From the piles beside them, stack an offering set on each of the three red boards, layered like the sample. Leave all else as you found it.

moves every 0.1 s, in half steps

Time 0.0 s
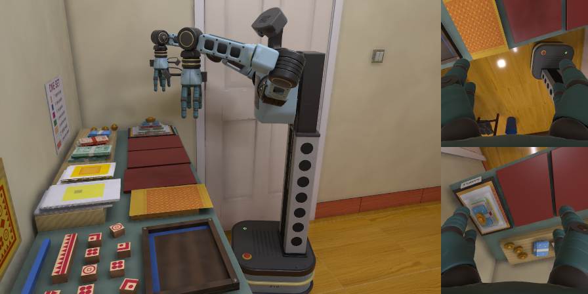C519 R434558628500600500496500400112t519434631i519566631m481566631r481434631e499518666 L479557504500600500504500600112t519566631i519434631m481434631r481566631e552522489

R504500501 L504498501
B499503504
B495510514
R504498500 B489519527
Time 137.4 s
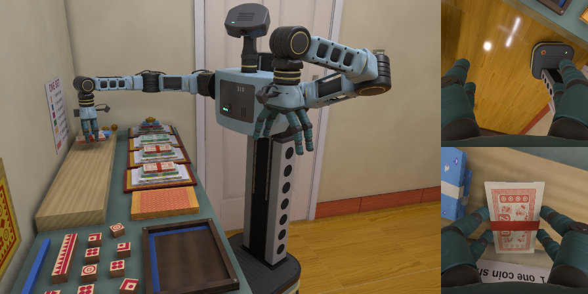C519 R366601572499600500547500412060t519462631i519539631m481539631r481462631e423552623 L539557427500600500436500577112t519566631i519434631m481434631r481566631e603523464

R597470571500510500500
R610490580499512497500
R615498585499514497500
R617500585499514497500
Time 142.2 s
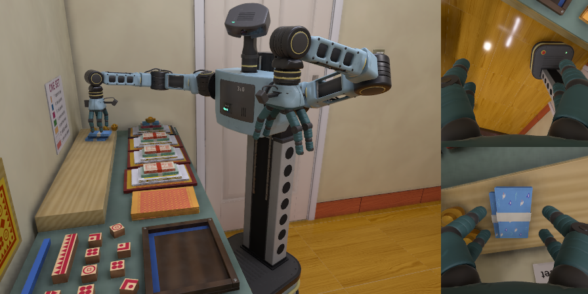C519 R365600598500600500506500400069t519457631i519542631m481543631r481457631e430552638 L539557428500600500436500577112t519566631i519434631m481434631r481566631e603523463

R501536503t500506500i500492500m500493500r500508500
R502528501t500500501i500501500m500501500r500499500
R502516501t500499500i500501500m500501500
Rt500498500
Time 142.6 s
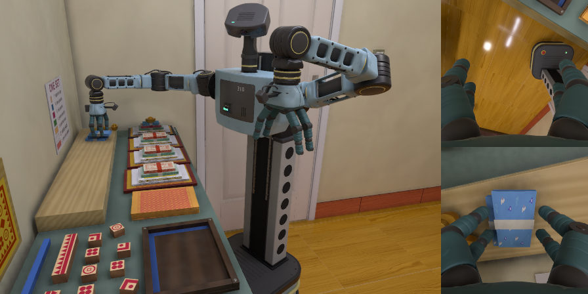C519 R365605598500600500506500400063t519460631i519539631m481540631r481461631e430554639 L539557428500600500436500577112t519566631i519434631m481434631r481566631e603523463

hold
hold
Rt500506500i500494500m500495500r500506500
R499498502t500512500i500488500m500489500r500512500
Ri500489500m500489500
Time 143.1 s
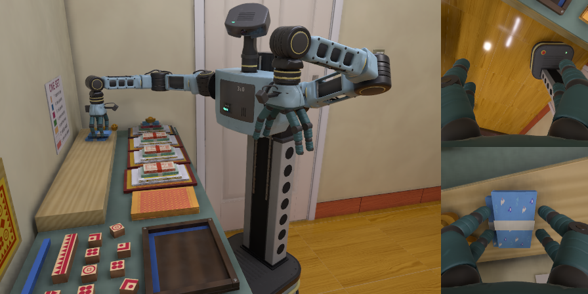C519 R365606598500600500506500400060t519462631i519538631m481539631r481462631e430554639 L539557428500600500436500577112t519566631i519434631m481434631r481566631e603523463

Rt500503499i500495499m500495499r500505499
Rt500505499i500491499m500492499r500508499
R504494500i500491498
R513476488m500493499
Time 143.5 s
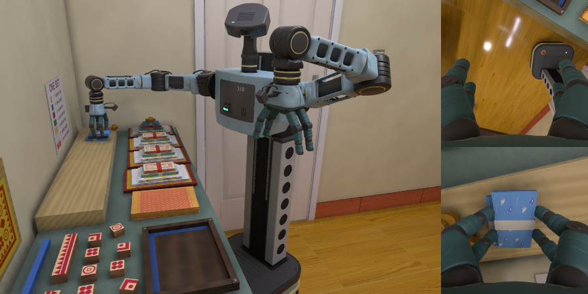C519 R365606598500600500506500400048t519468631i519532631m481532631r481468631e430554639 L539557428500600500436500577112t519566631i519434631m481434631r481566631e603523463

R529458475
R555458449500498500500
R579470426500496500500e503490510
R597484407498494499500e502492505
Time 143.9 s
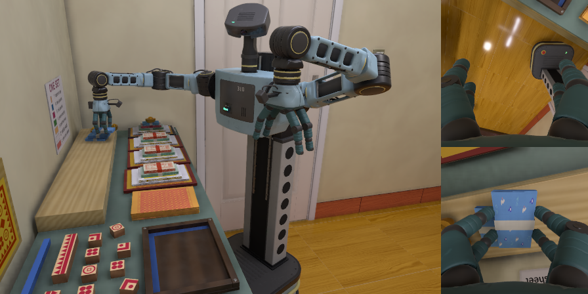C519 R374600589499600500508500400047t519468631i519532631m481532631r481468631e431552640 L539557428500600500436500577112t519566631i519434631m481434631r481566631e603523463

R604494401498494499500e498494499
R607498398499492497500
R607500398499492497500
R609500399499492497500
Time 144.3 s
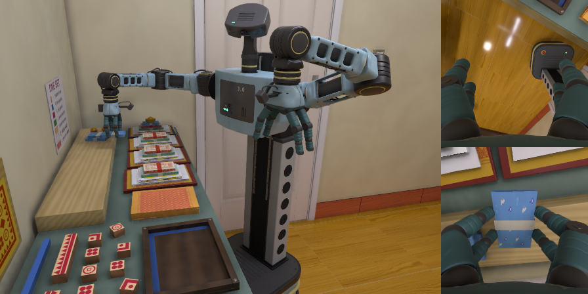C519 R391599573499600500512500401047t519468631i519532631m481532631r481468631e430552639 L539557428500600500436500577112t519566631i519434631m481434631r481566631e603523463

R609500399499492497500
R609500399499490497500
R608500397499490497500
R607500398498490499500e471504426
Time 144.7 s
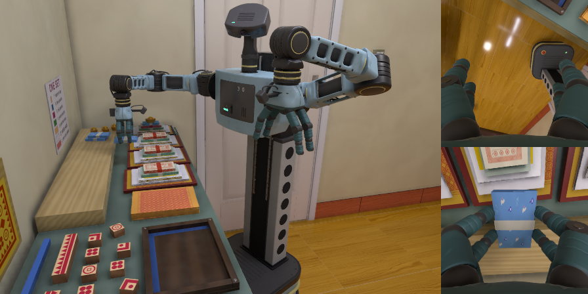C519 R408600556500600500517500401047t519468631i519532631m481532631r481468631e426553631 L539557428500600500436500577112t519566631i519434631m481434631r481566631e603523464

R607500398498492499500e472502418
R607498398498492499500
R607500398498492499500
R607502398498492499500
